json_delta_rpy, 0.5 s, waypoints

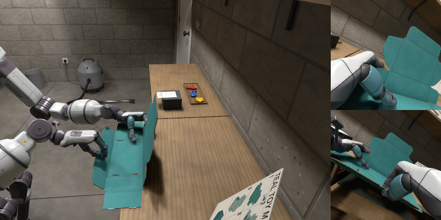R 633 -167 901, 44 0 -90, 90 -1 44, 0, tips 22 49 153, 29 67 154, 6 68 154. L 825 -29 896, 35 -85 -38, -92 -24 -31, 56, tips 23 3 154, 30 -67 153, 6 -80 154. Base. Camera 835 -928 1568, 8 85 -51, 100 -9 1

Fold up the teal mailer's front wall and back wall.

{"right": {"position": {"x": 17.6, "y": 0.1, "z": 9.1}, "rotation": {"roll": 0.4, "pitch": 22.7, "yaw": 0.2}, "thumb": {"thumb_x": 3.2, "thumb_y": 30.2, "thumb_z": -13.2}, "index": {"index_x": -0.2, "index_y": -17.4, "index_z": -8.1}, "middle": {"middle_x": 0.3, "middle_y": -9.9, "middle_z": -4.9}}, "left": {"position": {"x": 1.5, "y": -2.7, "z": -14.5}, "rotation": {"roll": 1.6, "pitch": -2.0, "yaw": 0.2}, "grip": 0.51, "thumb": {"thumb_x": -27.8, "thumb_y": 5.8, "thumb_z": -6.0}, "index": {"index_x": -0.1, "index_y": 1.7, "index_z": -0.6}, "middle": {"middle_x": 0.0, "middle_y": 0.3, "middle_z": 0.2}}, "base": {"forward": -0.1, "left": 0.0, "turn_left": 0.0}}
